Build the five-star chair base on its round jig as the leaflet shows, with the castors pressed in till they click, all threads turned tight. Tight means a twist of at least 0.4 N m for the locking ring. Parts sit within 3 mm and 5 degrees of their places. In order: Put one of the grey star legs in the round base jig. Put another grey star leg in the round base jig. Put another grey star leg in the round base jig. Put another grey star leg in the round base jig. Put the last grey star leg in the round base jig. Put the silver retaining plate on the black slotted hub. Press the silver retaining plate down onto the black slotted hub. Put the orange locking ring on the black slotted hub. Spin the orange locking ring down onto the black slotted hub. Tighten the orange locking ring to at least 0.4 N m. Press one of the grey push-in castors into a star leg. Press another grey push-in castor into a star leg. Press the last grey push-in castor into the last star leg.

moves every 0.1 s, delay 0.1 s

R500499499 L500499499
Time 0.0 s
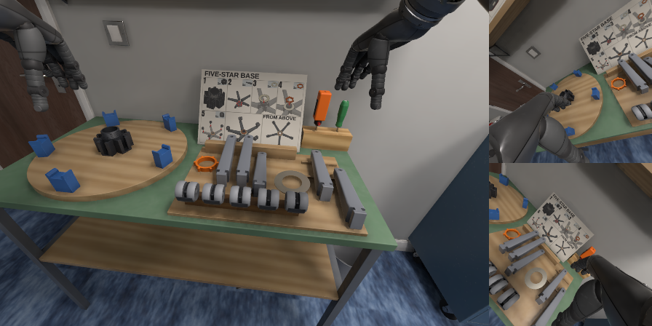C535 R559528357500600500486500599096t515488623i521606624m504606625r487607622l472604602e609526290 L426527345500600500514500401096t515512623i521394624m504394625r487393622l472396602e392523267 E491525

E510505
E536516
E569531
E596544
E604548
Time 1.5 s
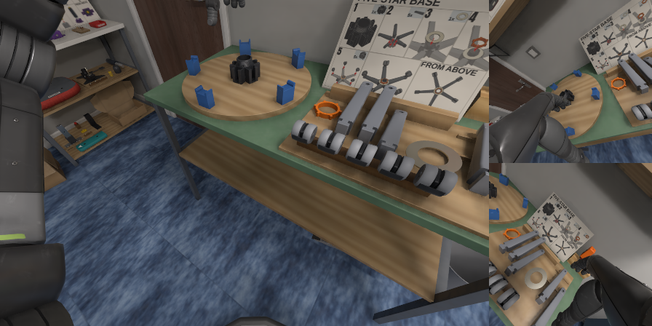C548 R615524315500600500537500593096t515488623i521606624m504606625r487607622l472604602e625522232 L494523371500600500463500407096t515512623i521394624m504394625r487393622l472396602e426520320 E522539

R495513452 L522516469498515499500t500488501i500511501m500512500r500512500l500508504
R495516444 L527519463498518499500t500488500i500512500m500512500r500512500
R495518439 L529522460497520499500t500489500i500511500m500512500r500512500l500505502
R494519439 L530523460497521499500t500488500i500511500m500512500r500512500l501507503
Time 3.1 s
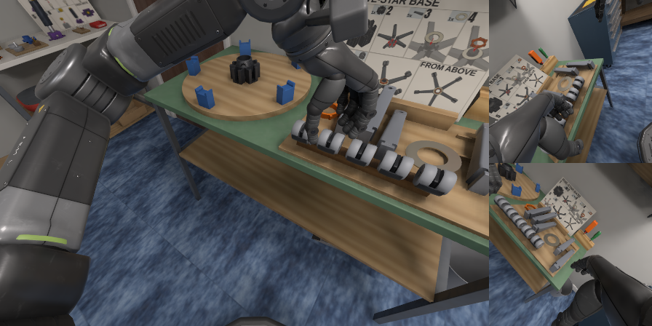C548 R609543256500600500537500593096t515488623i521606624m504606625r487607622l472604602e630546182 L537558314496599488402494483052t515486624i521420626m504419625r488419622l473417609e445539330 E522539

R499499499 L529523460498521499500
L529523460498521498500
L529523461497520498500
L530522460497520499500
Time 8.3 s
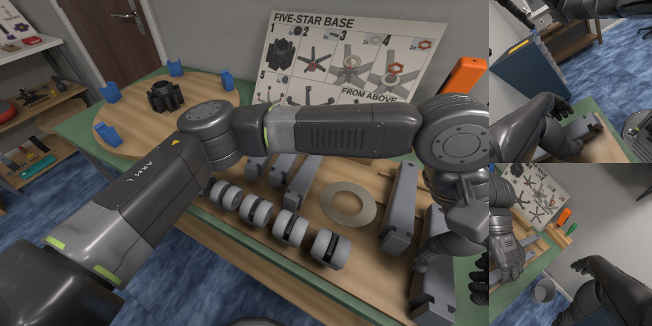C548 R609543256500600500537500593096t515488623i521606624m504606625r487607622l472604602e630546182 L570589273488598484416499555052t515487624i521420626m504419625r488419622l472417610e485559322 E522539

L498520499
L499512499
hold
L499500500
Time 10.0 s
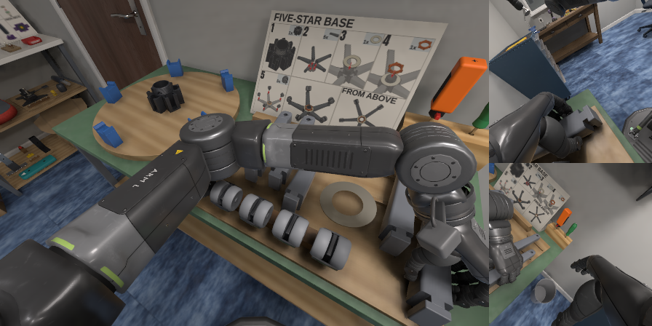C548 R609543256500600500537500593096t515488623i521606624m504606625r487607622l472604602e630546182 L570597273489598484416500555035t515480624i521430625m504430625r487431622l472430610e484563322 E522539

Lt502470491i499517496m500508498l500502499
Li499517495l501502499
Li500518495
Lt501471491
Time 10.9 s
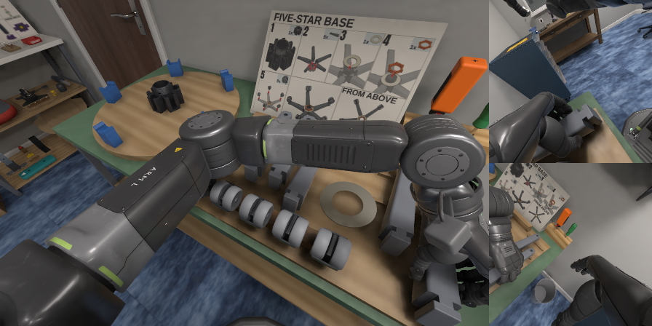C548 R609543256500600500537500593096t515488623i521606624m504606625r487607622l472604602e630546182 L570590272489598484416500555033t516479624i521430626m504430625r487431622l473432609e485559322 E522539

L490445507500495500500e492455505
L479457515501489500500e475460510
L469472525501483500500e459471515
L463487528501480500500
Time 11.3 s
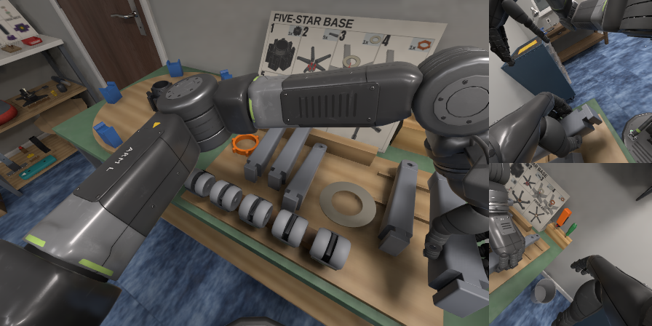C548 R609544257500600500537500593096t515488623i521606624m504606625r487607622l472604602e630546183 L564573278491598484410499544033t516479624i521430626m504430625r488431622l472432609e476545326 E522539

L462495530501479501500
L463497530502479501500e452499510
L463498530502479500500t499471491l501501500e452500507
L463498529502479500500e452498504
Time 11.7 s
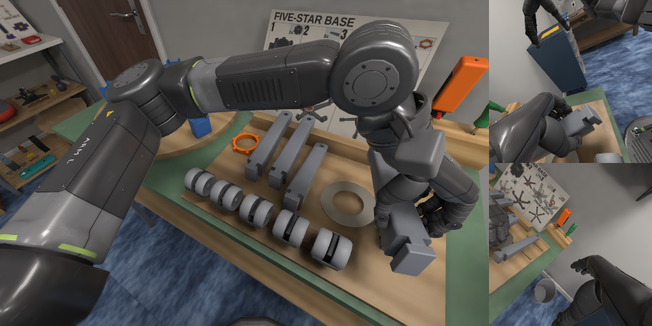C548 R609543256500600500537500593096t515488623i521606624m504606625r487607622l472604602e630546182 L550572289495599484402498518033t516479624i521430626m504430625r488431622l472432609e458543330 E522539

L462498529501479500500
L463497529501479501500
L463498530502479501500
L463498530502479501500
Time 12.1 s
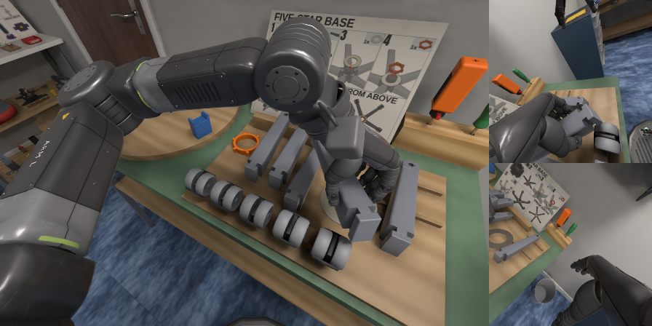C548 R609543256500600500537500593096t515488623i521606624m504606625r487607622l472604602e630546182 L537572301500599484401498489033t516479624i521430626m504430625r488431622l472432609e440542330 E522539

L462498530502479501500
L462498529502479500500e458496489
L462497529502479500500e460496487
L463498529502479501500e462498487
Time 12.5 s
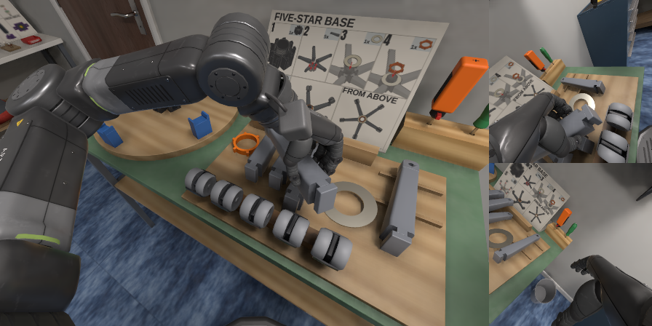C548 R609543256500600500537500593096t515488623i521606624m504606625r487607622l472604602e630546182 L523571312504599487407499462033t516479624i521430626m504430625r488431622l472432609e423541326 E522539

L463498529501479501500e466500486
L463499529501479501500e468500485
L463498529501479501500e469499484
L463498529501479501500
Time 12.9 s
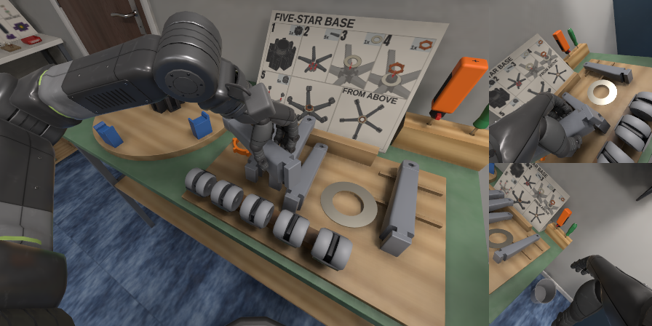C548 R609544256500600500537500593096t515488623i521606624m504606625r487607622l472604602e630546182 L509571324506599489422498438033t516479624i521430626m504430625r488431622l472432609e410542320 E522539

L463497529502480501500
L463498529502479502500
L463498530501479502500
L464498529501479502500t499471491i499517495r500505498l500501500
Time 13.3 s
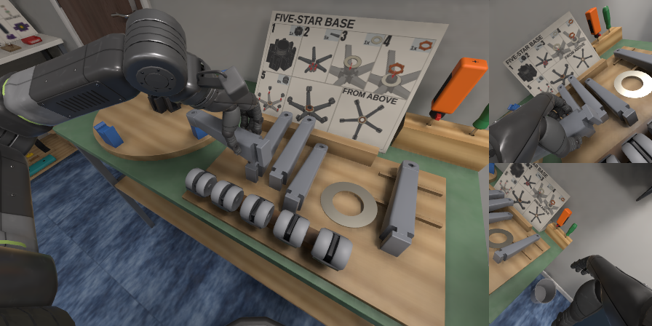C548 R609544256500600500537500593096t515488623i521606624m504606625r487607622l472604602e630546182 L496571336507599493442498418033t516479624i521430626m504430625r488431622l472432609e401543315 E522539

L464498529501479501500
L464498529501479501500
L464498529500479501500
L464498529500479502500e490497491
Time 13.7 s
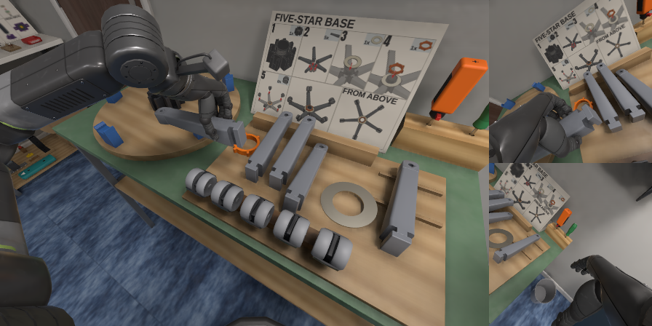C548 R609543256500600500537500593096t515488623i521606624m504606625r487607622l472604602e630546182 L484571346508600495464498407033t515479624i520430625m504430625r487431622l472432609e396544311 E522539

L464498530500479502500
L464498529501479502500
L464498530501479502500
L464498529500479502500
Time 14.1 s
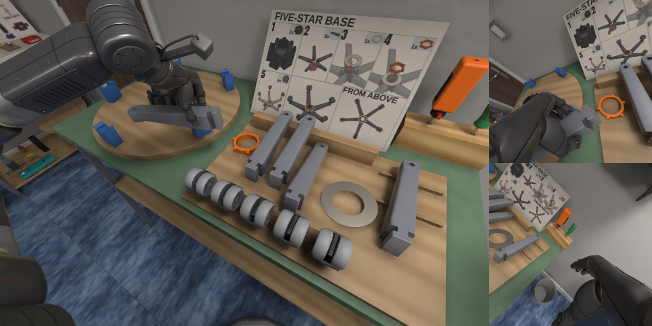C548 R609543256500600500537500593096t515488623i521606624m504606625r487607622l472604602e631546182 L468570359507600498495498400033t515479624i520430625m504430625r487431622l472432609e392543307 E522539

L464498529500479502500
L464498529500479502500
L464498529500479502500e503496502
L464498529500479502500e503494502
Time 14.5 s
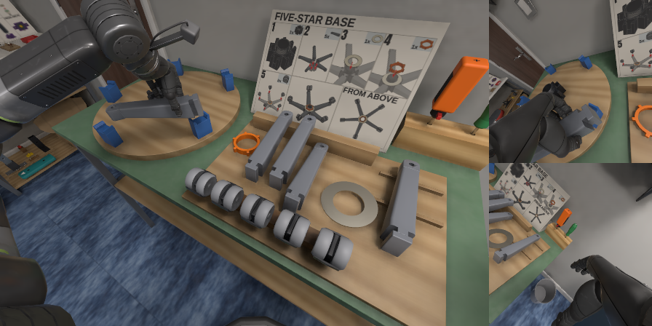C548 R609543256500600500537500593096t515488623i521606624m504606625r487607622l472604602e631546182 L455570371506600499522497403033t515479624i520430625m504430625r487431622l472432609e392544307 E522539

L464498529500479502500e505494504
L465498529500479502500e507496506
L465498529500479502500
L464497530500479502500t498471491l499501500
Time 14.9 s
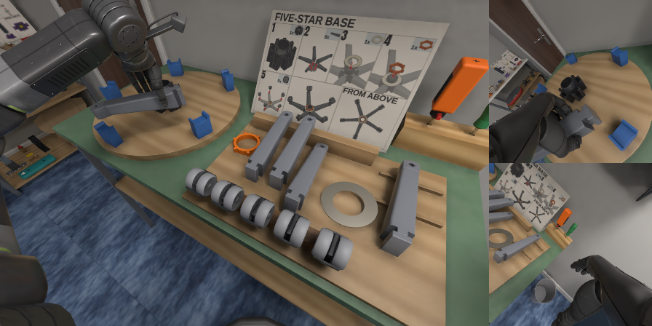C548 R609543256500600500537500593096t515488623i521606624m504606625r487607622l472604602e631546182 L443570381504600499546497411033t515479624i520430625m504430625r487431622l472432609e394542308 E522539

L464498529500479502500
L465498529500479502500
L465498529500479502500
L465498529500479502500
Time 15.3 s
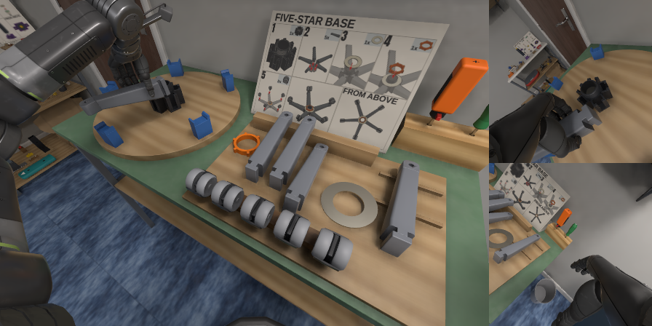C548 R609543256500600500537500593096t515488623i521606624m504606625r487607622l472604602e631546182 L427570394502600500571498430033t515479624i520430625m504430625r487431622l471432609e400541314 E522539

L469498526500482502500
L475498520500485502500
L484498512501490502500
L493497505
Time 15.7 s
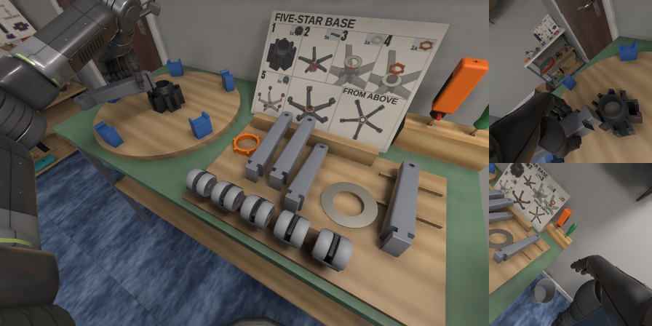C548 R609543256500600500537500593096t515488623i521606624m504606625r487607622l472604602e631546182 L417570403501600499584499446033t514479624i520430625m504430625r487431622l471432609e407540318 E522539

hold
hold
Lm501508497l501502500
hold
hold
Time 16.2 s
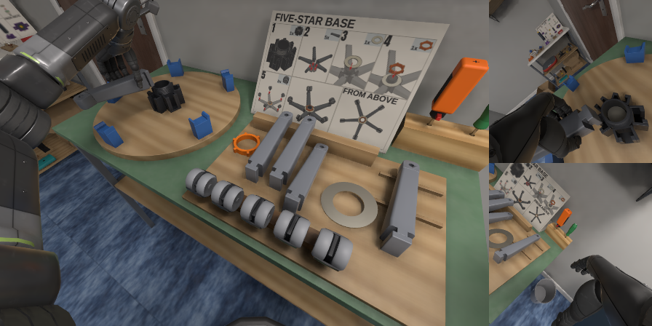C548 R609543256500600500537500593096t515488623i521606624m504606625r487607622l472604602e631546182 L417570403500600500585500447033t515479624i520430625m504430625r487431622l472432609e408540318 E522539

hold
hold
L501498498
Le500496499
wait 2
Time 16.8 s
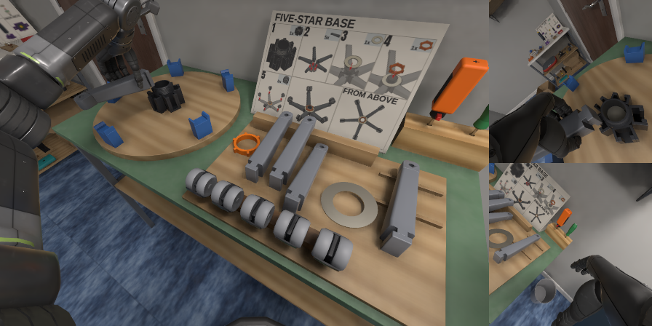C548 R609544256500600500537500593096t515488623i521606624m504606625r487607622l472604602e631546181 L417570403500600500585500447033t515479624i520430625m504430625r487431622l472432609e408540318 E522539

L500499499499500500500
hold
L500499500
L498501500498501500500
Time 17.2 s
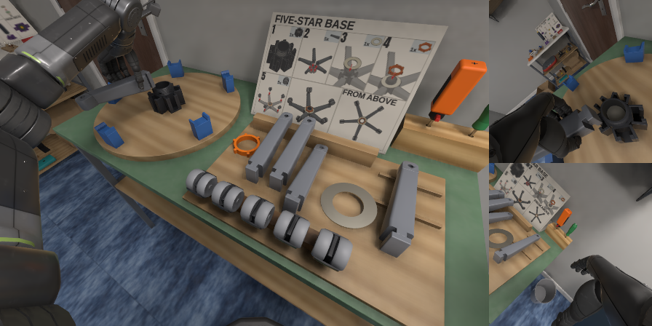C548 R609544257500600500537500593096t515488623i521606624m504606625r487607622l472604602e631546181 L417570403500600500585500447033t515479624i520430625m504430625r487431622l472432609e408540319 E522539

L498505500497502501500
L498511500497502501500
L499516500498501501500
L500518500
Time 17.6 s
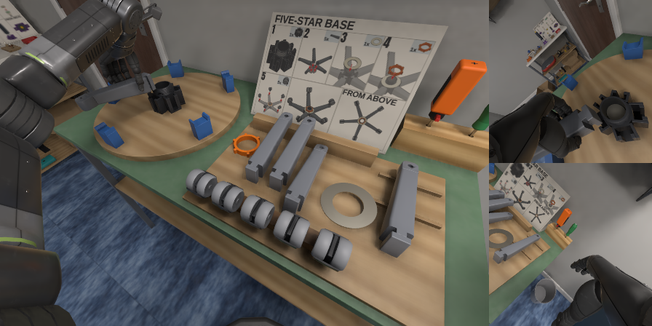C548 R609544257500600500537500593096t515488623i521606624m504606625r487607622l472604602e631546182 L417573404499600496583499445033t515479624i520430625m504430625r487431622l472432609e409541319 E522539

L500520499
L500521499
L499522498
L500522499
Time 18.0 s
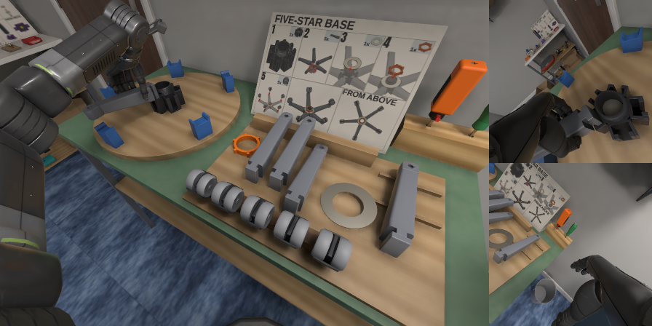C548 R609544257500600500537500593096t515488623i521606624m504606625r487607622l472604602e631546182 L417582404499600496584499445033t515479624i520430625m504430625r487431622l472432609e408545319 E522539

L500521499
L500520499
L500514499
L500507499
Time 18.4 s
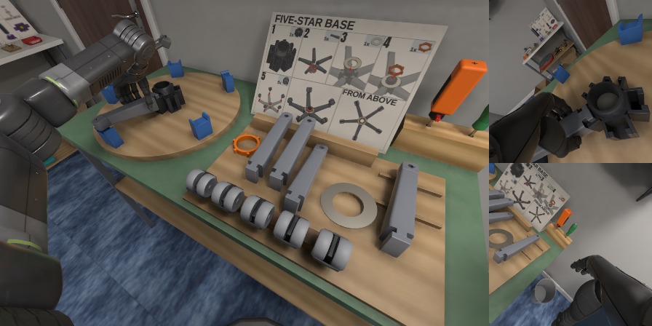C548 R609544257500600500537500593096t515488623i521606624m504606625r487607622l472604602e631546181 L417591404499600496583499445033t515479624i520430625m504430625r487431622l472432609e407548319 E522539

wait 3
Lt500478494i500512497m500505498r501504499l500501500
Lt500492499i500504500m500502500r500501500
Lt500501500i500499500m500499500r500499500l500499500
L500500499t500501500i500499500m500499500r500499500l500498500
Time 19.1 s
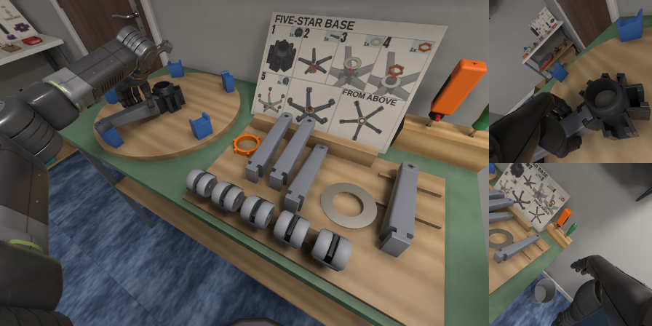C548 R609544257500600500537500593096t515488623i521606624m504606625r487607622l472604602e631546182 L417592404499600496584499445036t515480625i520430626m504430625r487431622l472432609e407549319 E522539

L500500499t500501500i500498500m500498500r500498500l500497500
Lt500502500i500498500m500498500r500497500l500497500
Lt500505500i500494500m500494500r500493500l500493500
Lt500506500i500493500m500493500r500491500l501489500
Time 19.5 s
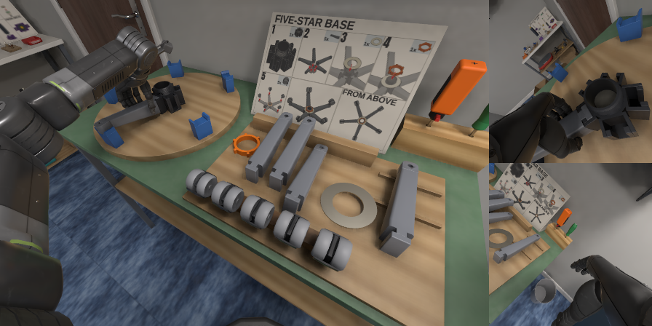C548 R609544257500600500537500593096t515488623i521606624m504606625r487607622l472604602e631546182 L417592404499600496584499445042t515483625i520426626m504427625r487427622l472428609e407549319 E522539

Lt500504500m500494500
Lt500501500r500497500
Li501499500
Lt500499500
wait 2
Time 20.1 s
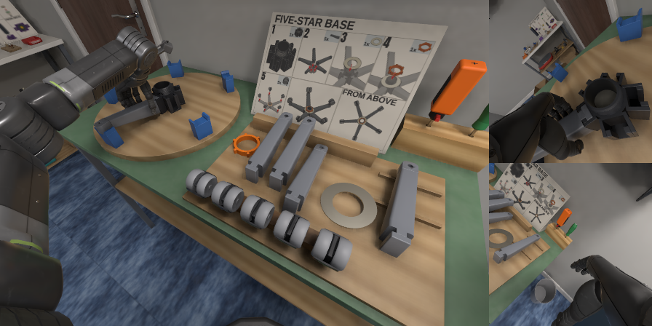C548 R609544257500600500537500593096t515488623i521606624m504606625r487607622l472604602e631546182 L417592404499600496584499445050t515486625i521421626m504421625r487420622l473418609e407549319 E522539

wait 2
L500496499
L500484499
L502470498e502486501
L514462491500500499500e501483499
L528465483499500498500e503485501
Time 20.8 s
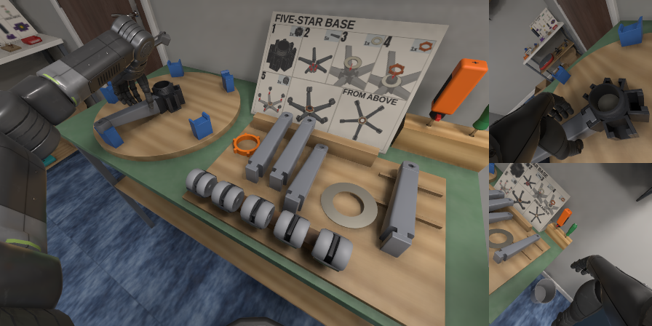C548 R609543256500600500537500593096t515488623i521606624m504606625r487607622l472604602e631546182 L418583403499600496584498445050t515486625i521420626m504421625r487420622l473418609e407544319 E522539

L543477475498500497500e503490500
L550490471498500497500
L555497468498500496500
L555499468498499496500
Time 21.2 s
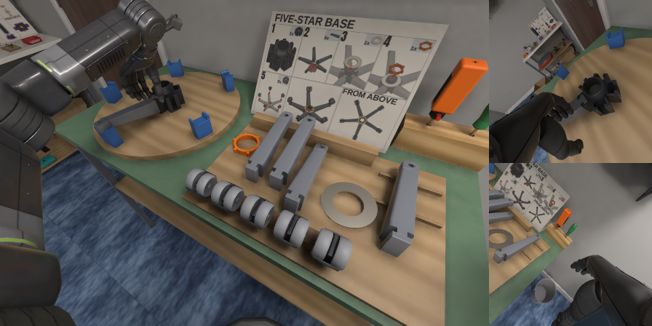C548 R609544256500600500537500593096t515488623i521606624m504606625r487607622l472604602e631546182 L436577393503600494583494445050t515486625i521420626m504421625r487420622l473418609e408542319 E522539

L556499468498499496500e512496506
L555500468498499496500e515485506
L555499468498500496500e517478505
L555498468498500496500e521473505
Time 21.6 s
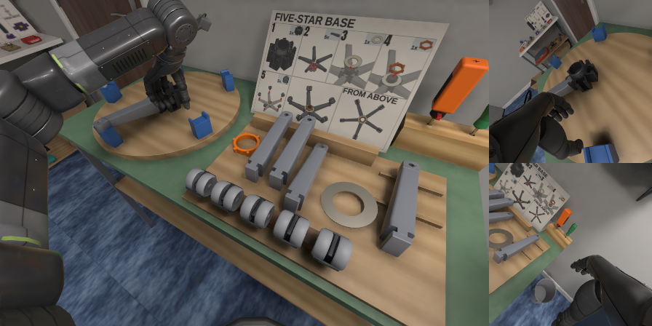C548 R609543256500600500537500593096t515488623i521606624m504606625r487607622l472604602e630546182 L457577380508599493584489446050t515486625i521420626m504421625r487420622l473418609e413538321 E522539

L555499468498500496500e525471505
Re500501499 L555499468498499496500e528470504
L555499468498499496500e532468502
L555499468498500496500e535472502
